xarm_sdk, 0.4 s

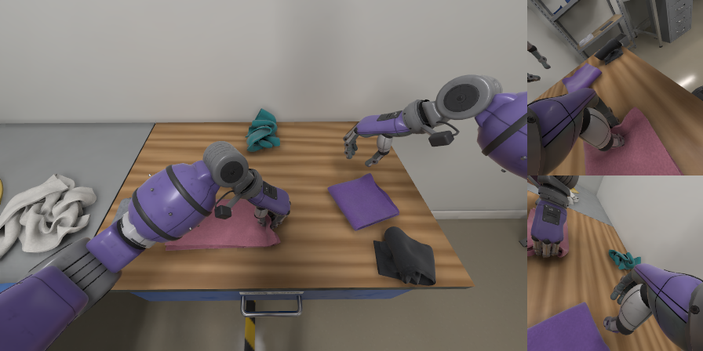R 538 -242 928, 1 1 -100, 63 77 1, 31, tips 15 24 124, 21 70 125, 4 70 125, -12 71 122. L 416 -15 818, 0 10 -99, -2 99 10, 5, tips 15 -33 125, 21 -54 127, 4 -53 127, -12 -49 122. Base. Head 0 50. Camera 166 0 1301, 64 0 -77, 0 -100 0
right.set_servo_cartesian([538.5, -242.2, 928.1, 179.5, 0.0, 140.7])
right.set_gripper_position(278)
right.move_thumb(15.1, 23.7, 124.2)
right.move_index(21.0, 70.1, 125.2)
right.move_middle(3.9, 70.0, 124.9)
right.move_ring(-12.3, 70.8, 121.9)
left.set_servo_cartesian([415.9, -14.7, 817.7, 174.1, 0.1, -178.8])
left.set_gripper_position(47)
left.move_thumb(14.8, -33.4, 125.5)
left.move_index(21.5, -54.4, 126.7)
left.move_middle(3.8, -53.2, 126.8)
left.move_ring(-12.3, -48.6, 122.1)
base.move(0.0, 0.0, 0.0)
head.move(-0.1, 49.9)

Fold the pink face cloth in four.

right.set_servo_cartesian([538.5, -241.7, 927.9, 179.6, 0.0, 140.7])
right.move_thumb(15.0, 23.7, 124.2)
right.move_index(20.9, 70.3, 124.9)
right.move_ring(-12.5, 71.3, 122.1)
left.set_servo_cartesian([415.8, -12.1, 813.6, 174.0, 0.0, -178.8])
left.set_gripper_position(0)
left.move_thumb(17.8, -66.0, 112.4)
left.move_index(19.9, -35.5, 118.0)
left.move_middle(4.5, -43.1, 120.9)
left.move_ring(-12.2, -47.5, 121.9)
base.move(0.0, 0.1, 0.0)
head.move(-0.1, 49.8)
